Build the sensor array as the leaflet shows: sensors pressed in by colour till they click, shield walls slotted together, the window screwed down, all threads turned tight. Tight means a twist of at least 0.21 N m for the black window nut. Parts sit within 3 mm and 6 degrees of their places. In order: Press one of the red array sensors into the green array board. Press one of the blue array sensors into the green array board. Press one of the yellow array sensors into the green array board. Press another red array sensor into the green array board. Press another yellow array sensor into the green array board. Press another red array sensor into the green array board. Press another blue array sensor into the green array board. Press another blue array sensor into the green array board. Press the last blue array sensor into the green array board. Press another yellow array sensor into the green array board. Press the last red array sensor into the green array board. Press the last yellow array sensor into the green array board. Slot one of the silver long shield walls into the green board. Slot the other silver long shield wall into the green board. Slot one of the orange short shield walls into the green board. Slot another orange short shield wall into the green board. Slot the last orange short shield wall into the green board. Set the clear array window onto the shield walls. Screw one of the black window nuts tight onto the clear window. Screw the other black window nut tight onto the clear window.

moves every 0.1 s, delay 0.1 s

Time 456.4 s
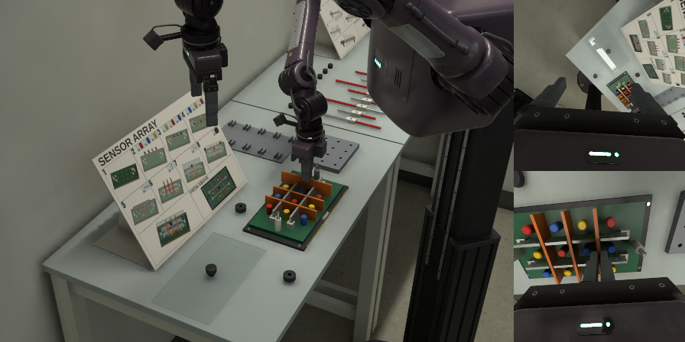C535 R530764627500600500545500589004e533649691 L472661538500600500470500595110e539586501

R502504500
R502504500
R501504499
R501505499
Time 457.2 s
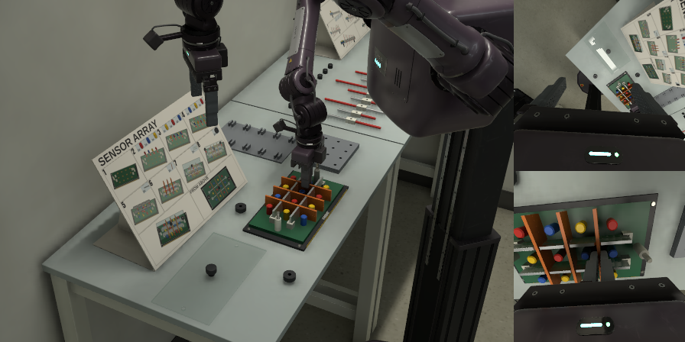C535 R530768627500600500545500589004e533652690 L472661538500600500470500595110e539585501

R502500499500500500510
R501500499500500500508
hold
hold
R501495500
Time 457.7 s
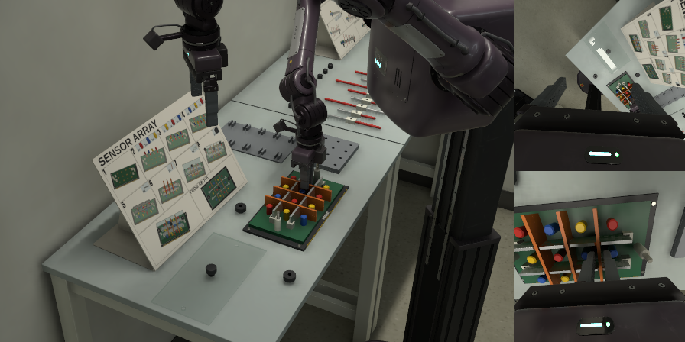C535 R530768627500600500545500589012e533652690 L472661538500600500470500595110e539586501

R501488500
R502487499
R502493499
hold
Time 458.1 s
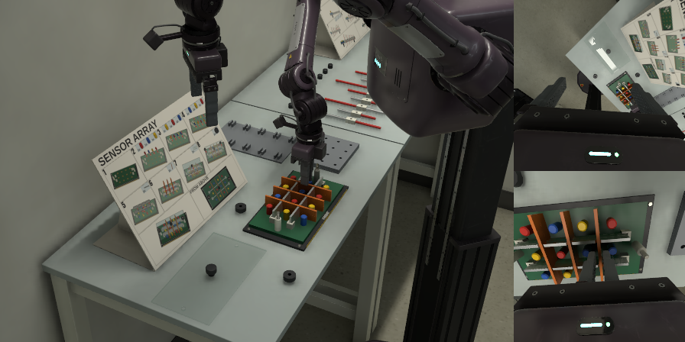C535 R530764627500600499545500589012e533649690 L472661538500600500470500595110e539586501

hold
R497494495500500500530
R492489488
R483492476
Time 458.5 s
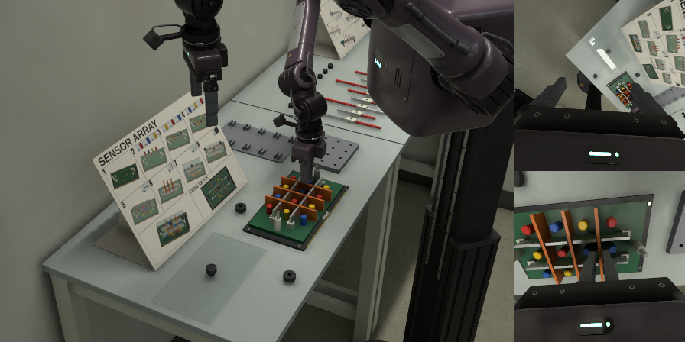C535 R529762626500600500545500589012e533650690 L472661538500600500470500595110e539586501

R474499464
R469502459e474540471
R468502458
R469502459
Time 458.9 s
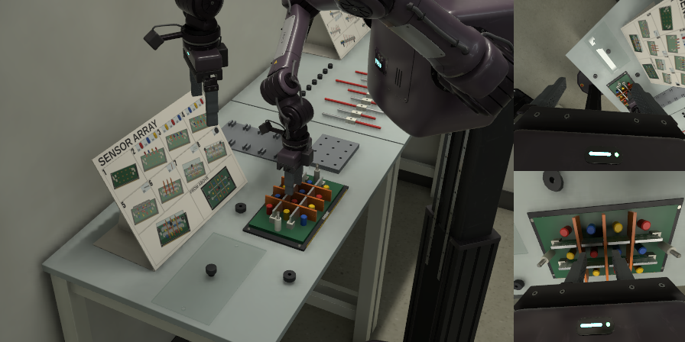C535 R517762611500600499545501589042e523666679 L472661538500600500470500595110e539586501

R470502459
R470502459
R470502459
R470502459e473507457
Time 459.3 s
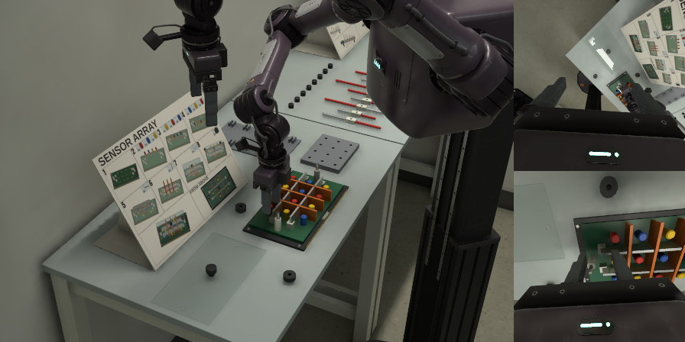C535 R503763593500600500545500589042e513676661 L472661538500600500470500595110e539586501

R470502459e470497456
R468502459e473495455
R469502460
R470501460
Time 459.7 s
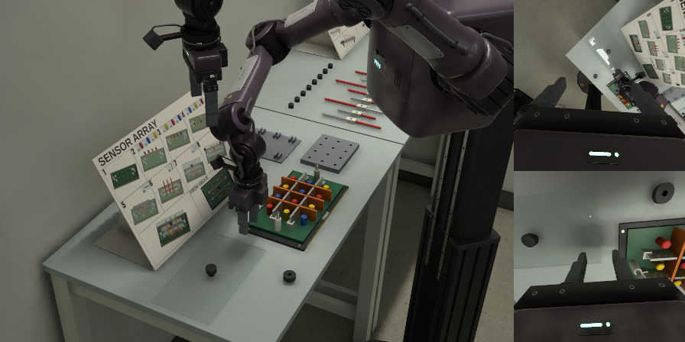C535 R489765575500600500545500589042e502676642 L472661538500600500470500595110e539586501

R470501460
R471503461
R474506464
R482509475
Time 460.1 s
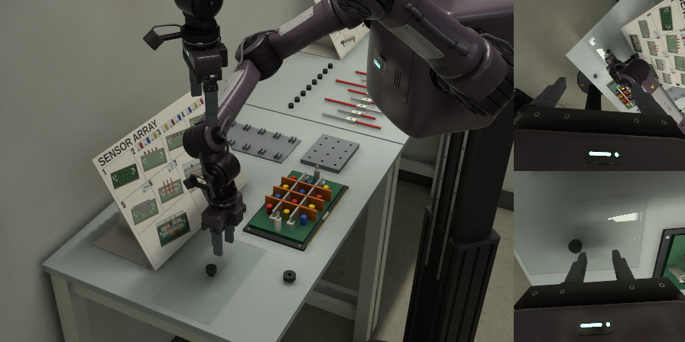C535 R475767557501600500545500589042e499675621 L472661538500600500470500595110e539585501

R490510487
R497507496
hold
hold
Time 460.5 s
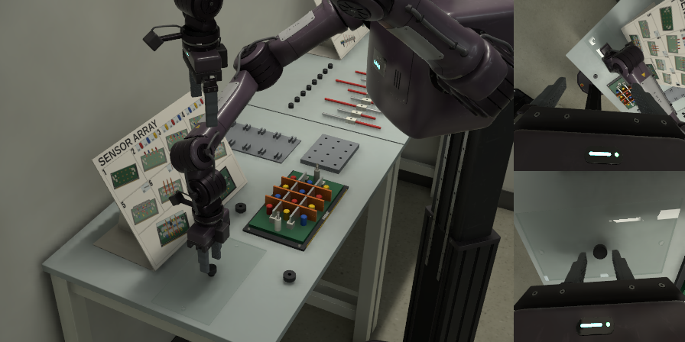C535 R471770552500600500545500589042e499675616 L472661538500600500470500595110e539585501

hold
hold
hold
R502506500
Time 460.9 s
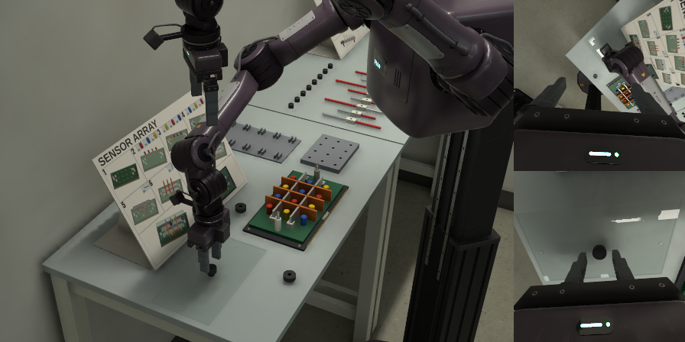C535 R471770552500600500545500589042e499675616 L472661538500600500470500595110e539585501

R502513500
R502514500
R501511500
R501506500
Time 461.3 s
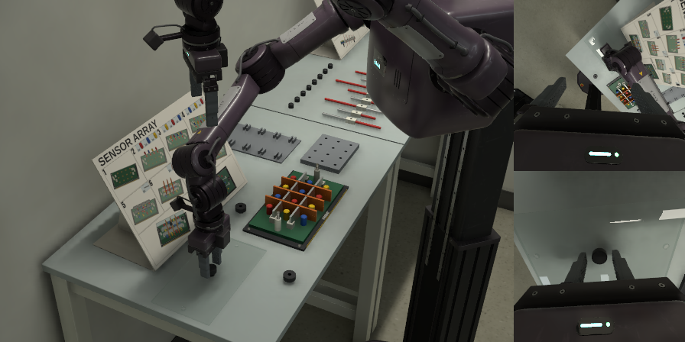C535 R471775552500600500545500589042e501677614 L472661538500600500470500595110e539585501

hold
hold
R502499501
hold
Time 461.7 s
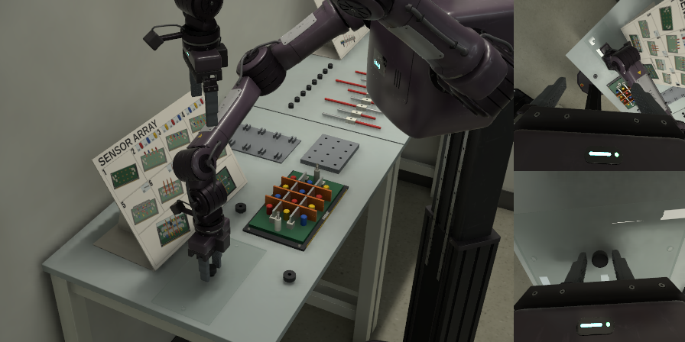C535 R471777552500600500545500589042e501677614 L472661538500600500470500595110e539585501

R501499500500501500460
R501499500500501500460
R501499500500500500460
hold
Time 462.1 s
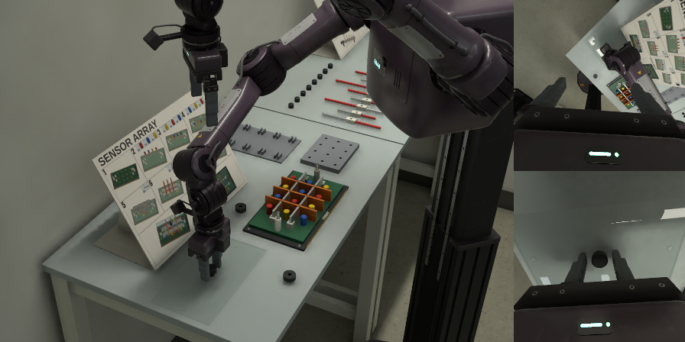C535 R471777552500600500546500589042e501677614 L472661538500600500470500595110e539585501

hold
R502499500500500501472
R502498500
R501492500500500500500
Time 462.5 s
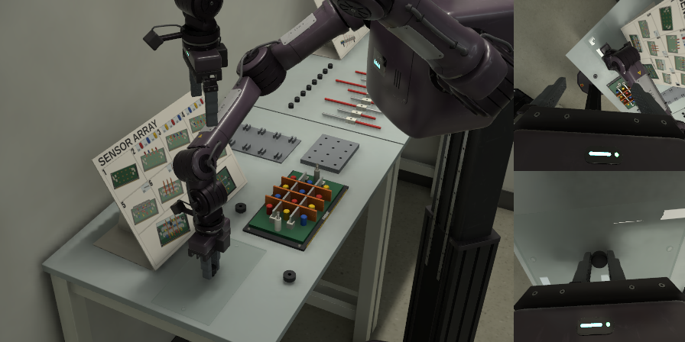C535 R471777552500600500546500589025e501677614 L472661538500600500470500595110e539585501

R501484500
R501471500
R502460503
R505460517
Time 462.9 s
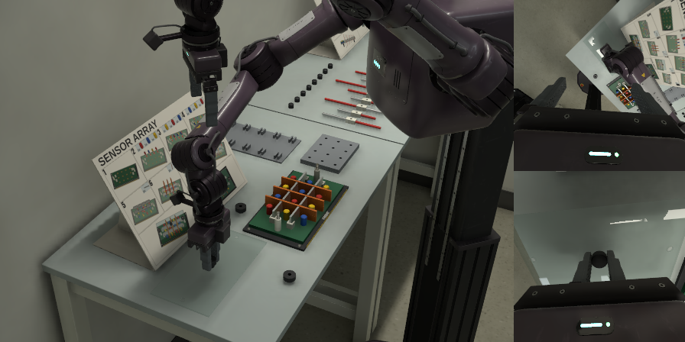C535 R471766552500600500546500589025e498674618 L472661538500600500470500595110e539585501

R508468533e490483537
R511481545e490476544
R514492551e494475546
R518497552e503483547
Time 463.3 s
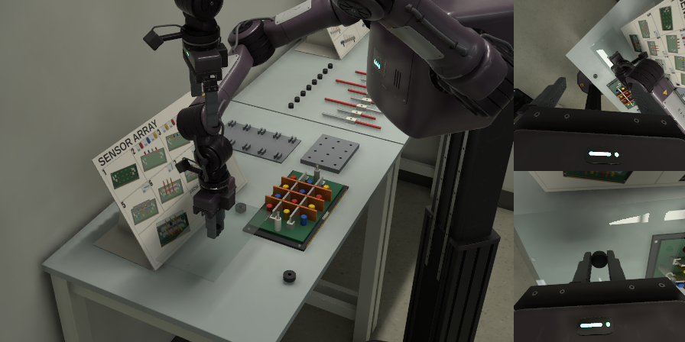C535 R475757570500600500546501589025e495665638 L472661538500600500470500595110e539585501

R523497549e511490546
R530497543
R537497538
R542497534
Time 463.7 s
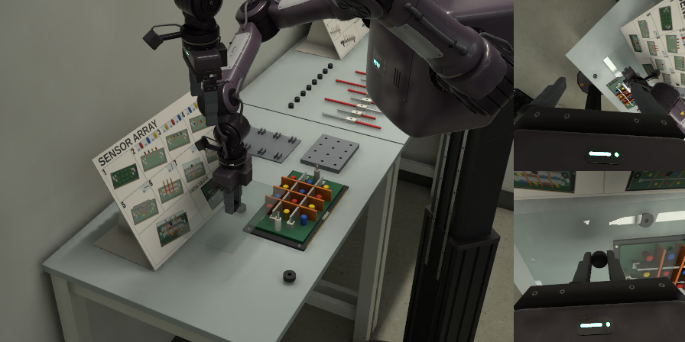C535 R487756590500600499546501589025e502662659 L472661539500600500470500595110e539585501

R545497531
R545497530
R545498530
R545498530
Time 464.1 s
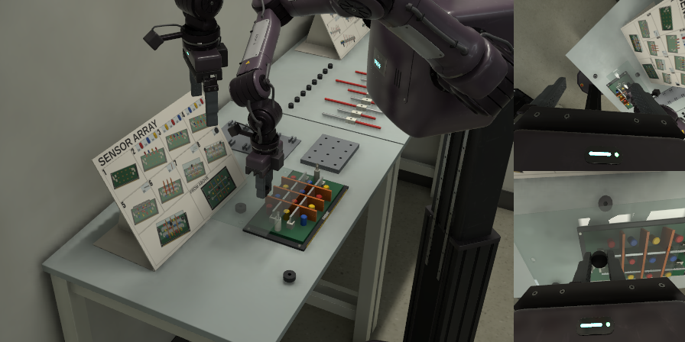C535 R506755604500600499546501589025e512658673 L472661538500600500470500595110e539585501

R545498529
R540499526
R532502521
R519505511
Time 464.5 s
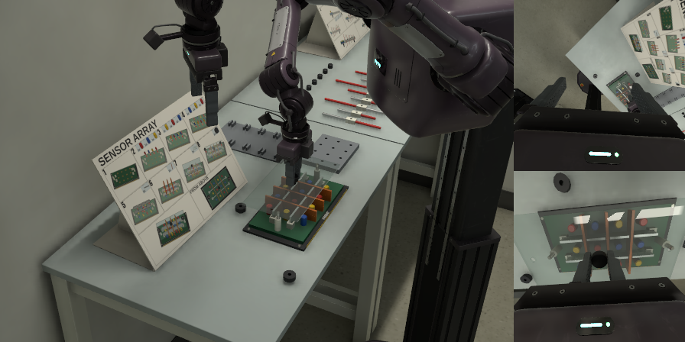C535 R522755615500600500546500589025e520653682 L472661539500600500470500595110e539585501

R507507503
hold
hold
hold
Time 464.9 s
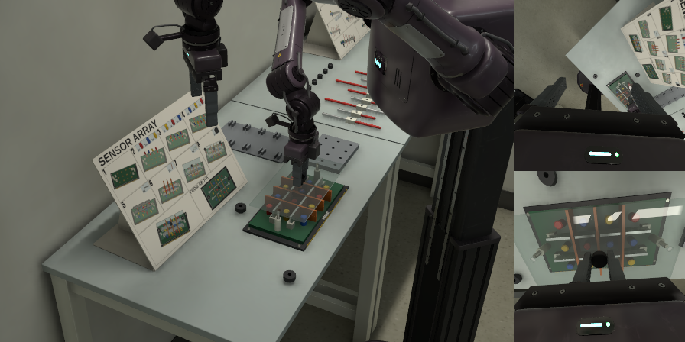C535 R525758617500600500546500589025e523652684 L472661538500600500470500595110e539586501

hold
hold
hold
R501499499
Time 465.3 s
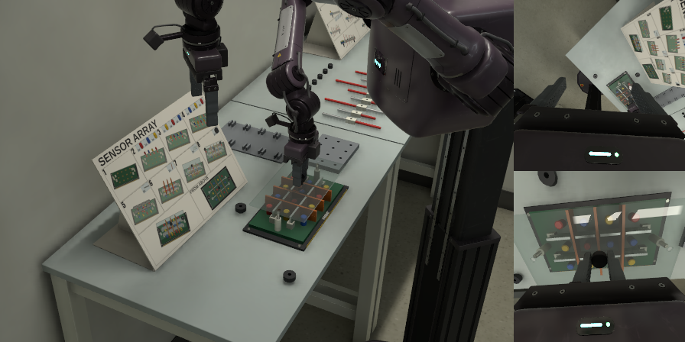C535 R525757617500600500546500589025e523652684 L472661538500600500470500595110e539586501

hold
R501499499
hold
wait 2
R501500500
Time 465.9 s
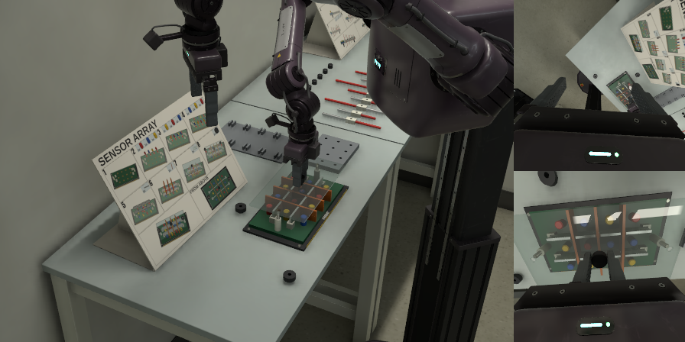C535 R525758617500600500546500589025e523653684 L472661538500600500470500595110e539586501

R501502499
R501503499
R501503500
R501504500
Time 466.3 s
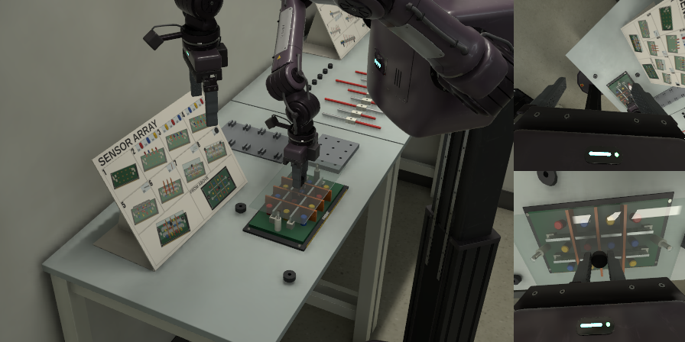C535 R524759616500600499546501589025e523653684 L472661538500600500470500595110e539586501

R502505501501500500500
R502505499
R501504499
R502504499
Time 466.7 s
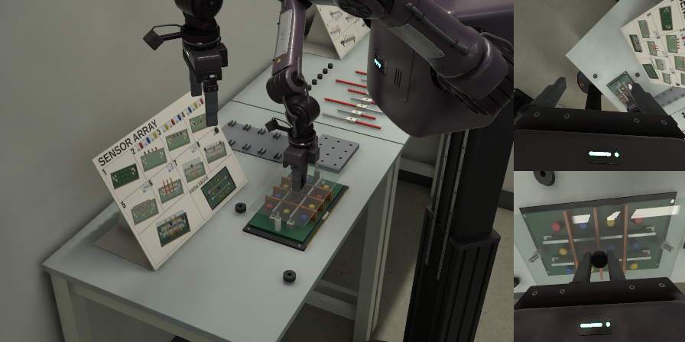C535 R524762617500600500546500589025e523654683 L472661538500600500470500595110e539586501

R502503499
R502503500
R502503500
R502502499
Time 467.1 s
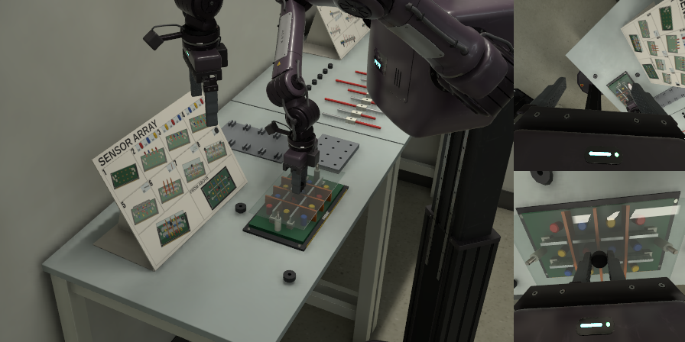C535 R525764617500600500546500589025e523655683 L472661538500600500470500595110e539585501

hold
R501499499500500500500
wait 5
R502499500500500500517
hold
hold
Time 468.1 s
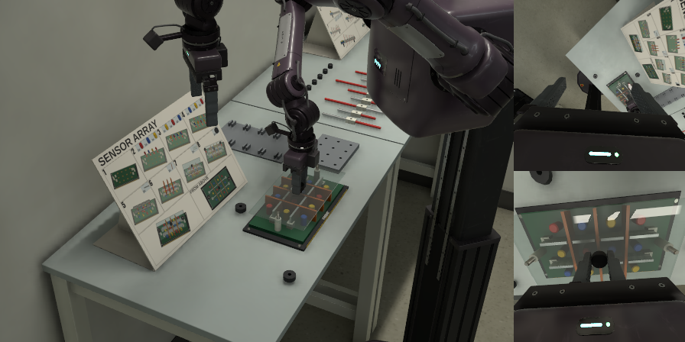C535 R525764617500600500546500589025e523655683 L472661538500600500470500595110e539586501

hold
hold
hold
hold
R500492497500497500500
